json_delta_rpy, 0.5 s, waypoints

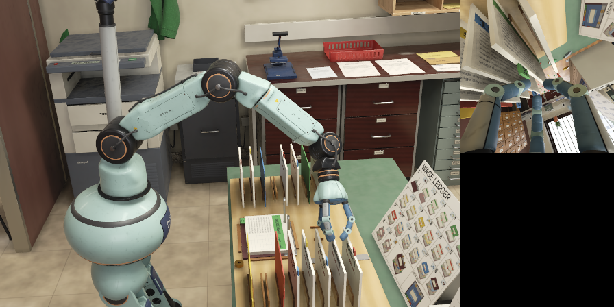R 593 -290 189, 0 -64 -77, 49 -67 56, 25, tips 0 -21 146, 18 10 146, -18 10 146. Base. Camera 309 -1528 1058, 1 90 -44, 100 -4 -5

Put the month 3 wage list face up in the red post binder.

{"arm": {"position": {"x": -0.5, "y": -0.4, "z": -17.8}, "rotation": {"roll": 0.1, "pitch": -0.1, "yaw": 0.1}, "grip": 0.17, "thumb": {"thumb_x": 0.0, "thumb_y": 2.5, "thumb_z": -1.0}, "index": {"index_x": -3.5, "index_y": -2.0, "index_z": -1.5}, "middle": {"middle_x": 3.5, "middle_y": -2.0, "middle_z": -1.5}}, "base": {"forward": -0.1, "left": -0.1, "turn_left": 0.0}}
